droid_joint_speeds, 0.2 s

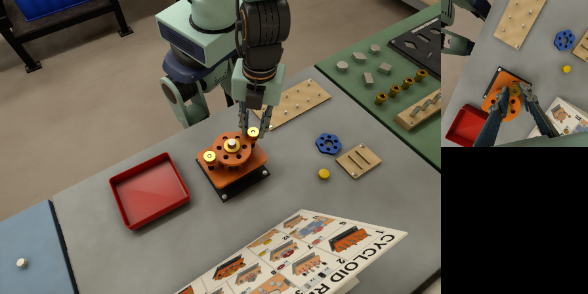R joints 21 16 -12 129 6 35 -157, 337 -189 135, 0 0 -100, 87 49 0, 28. Torso joints 422. Base. Camera 566 -515 682, -39 36 -85, 73 69 -4

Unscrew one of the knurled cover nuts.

[0.00, 0.00, 0.00, 0.00, 0.00, 0.00, 0.00, 1.00, 0.000, 0.000, 0.000, 0.00]
